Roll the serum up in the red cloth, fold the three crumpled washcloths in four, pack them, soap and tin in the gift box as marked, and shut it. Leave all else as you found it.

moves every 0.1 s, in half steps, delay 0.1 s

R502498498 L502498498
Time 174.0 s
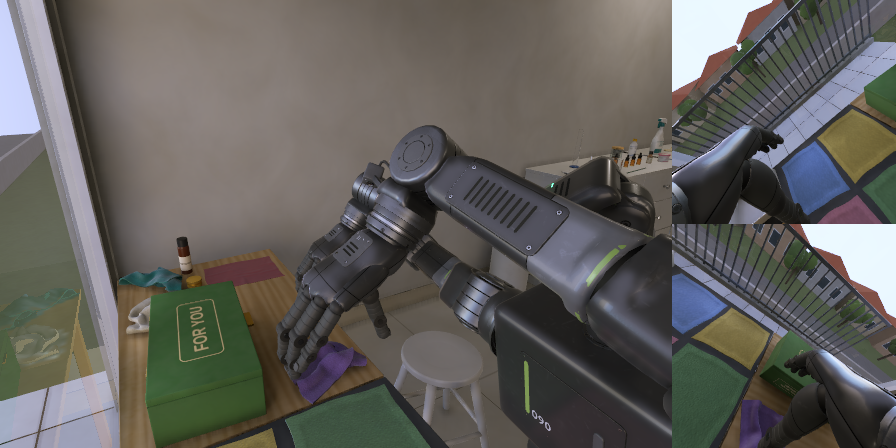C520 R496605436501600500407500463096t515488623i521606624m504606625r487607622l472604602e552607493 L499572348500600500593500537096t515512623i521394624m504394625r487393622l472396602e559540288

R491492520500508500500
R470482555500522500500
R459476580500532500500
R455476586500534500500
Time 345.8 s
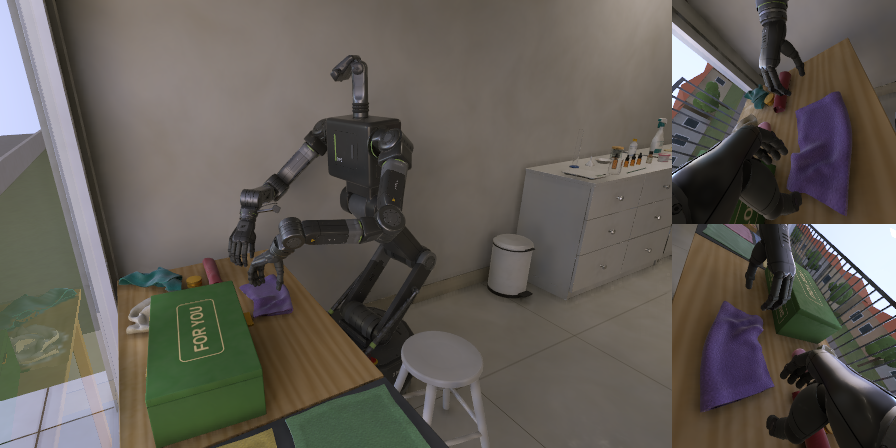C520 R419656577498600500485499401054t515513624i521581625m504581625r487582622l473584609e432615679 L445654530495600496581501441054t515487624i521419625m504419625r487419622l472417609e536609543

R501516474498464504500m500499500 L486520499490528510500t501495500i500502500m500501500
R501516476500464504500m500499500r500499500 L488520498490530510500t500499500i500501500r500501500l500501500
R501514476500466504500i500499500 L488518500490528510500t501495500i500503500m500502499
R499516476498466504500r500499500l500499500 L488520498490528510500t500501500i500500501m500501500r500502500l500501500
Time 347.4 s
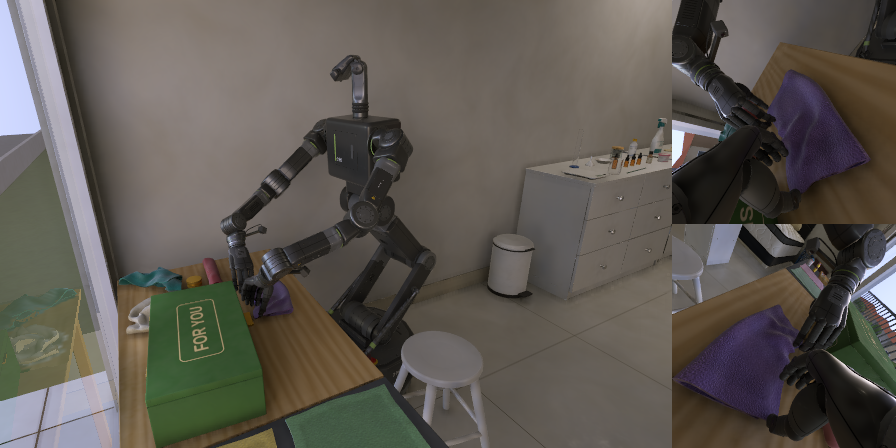C520 R419673563492600496545500411050t515514625i521579626m504579625r487580622l473582609e438604653 L436673527474596488542500409048t515485624i521422625m504421625r487421622l472419609e517607549

R500510500e506496488 L498510502
Ri500500499e502498494
Rt500500499
Rt500503500i500498500m500497500r500497500l500497500 Lt500498500i500501501m500503500r500502500l500502500
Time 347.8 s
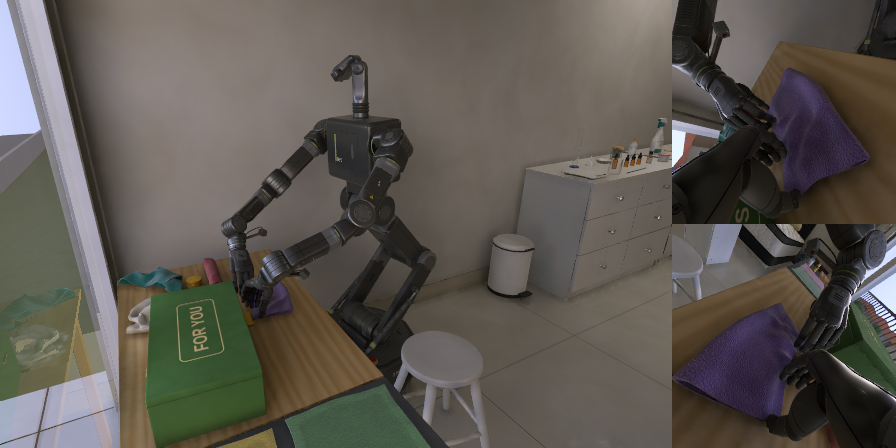C520 R419674562492600496545500411050t515514625i521579625m504579625r487580622l473582609e439604652 L435674527473596489542501409048t515485624i521423625m504421625r487421622l472419609e516606550

Rt501506499i500496500m500499500r500493500l500493500 Lt500494500i500502501m500502500r500506500l500506500
R500502504t501513499i500493500m500497500 Lt501486498i500506499m500503499
Rt501519497i500490499m500496499r500495500l500495500 Lt501482497i500509499m500504499r500505500l500505500
Rt501513498m500495499r500496500l500497500 Lt501488498r500504500l500504500
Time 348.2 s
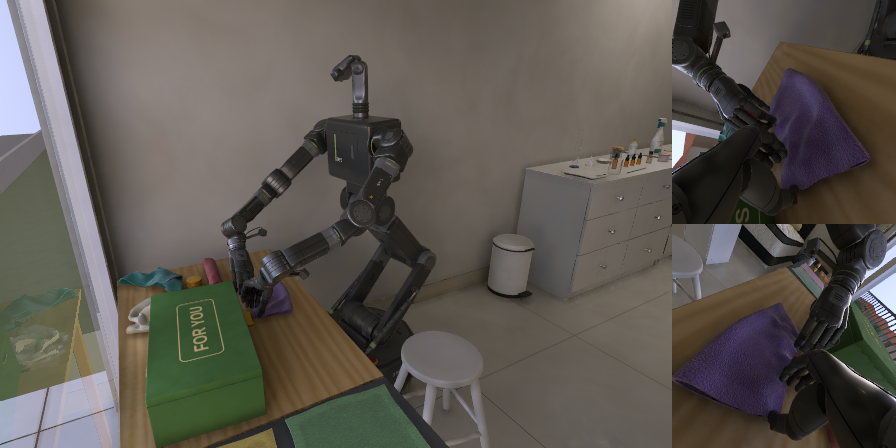C520 R419674562492600496545499411036t515524623i521574625m504576625r487574622l473575609e438604652 L435674527473596489542501409033t516473623i520426624m504425624r487427622l472425609e516606550

Rt500506499m500496499r500495500l500495500 Lt500497500i500505500m500503500r500504500l500504500
Rt500499500i500498500m500498500r500497500l500497500 Lt500502501m500503500r500505500l500505500
Rt499494501i500501500r500501500l500501500 Lt499504501r500504500
Rt499490502i500504501m500501501r500504500l500504500 Lt499504501m500501501r500503500l500503500
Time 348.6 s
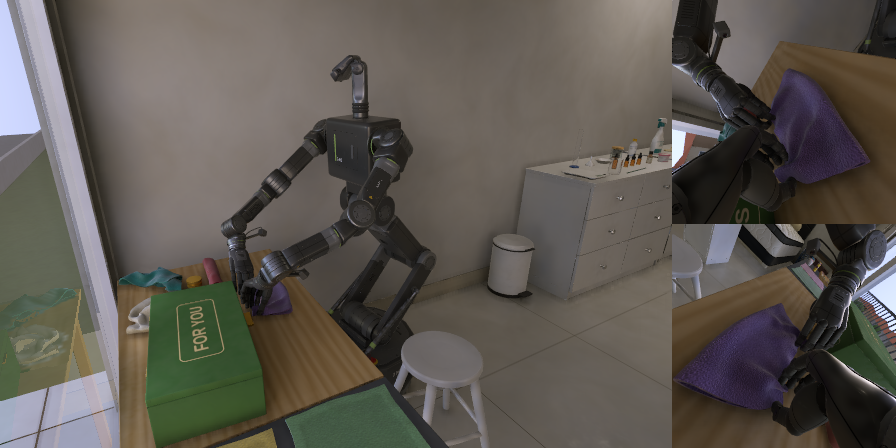C520 R419675562492600495545499411027t516529623i521569625m504572624r487570622l472572609e438604652 L435674527473596489542501409026t516470623i520430624m504429624r487432622l472430610e516606550

Rt499490502i500505501m500502501r500505500l500505500 Lt500504501i501501501r500502500
Rt500492502i500505501 Lt500503501
Rt500494501i500505501 Lm500501500r500501500l501501500
Rt500499500i500501500m500498500r500498500l500498500 Lt500502500
